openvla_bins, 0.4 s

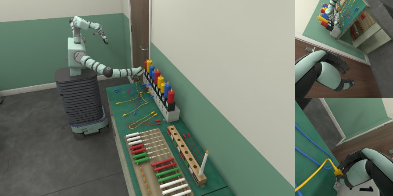R -83 -175 1946, 21 73 65, -32 -57 76, 7, tips 12 29 104, 20 49 104, 5 48 105. L -507 -674 2288, 14 70 70, -69 -44 58, 21, tips 13 -23 104, 20 -56 105, 6 -56 105. Base. Camera 1076, 0 -80 -60

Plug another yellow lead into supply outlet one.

132 127 129 128 128 127 0 128 129 127 128 127 128 128 128 128 128 128 128 128 128 128 65 128 128 128 128 128 128 128 128 128 128 128 128
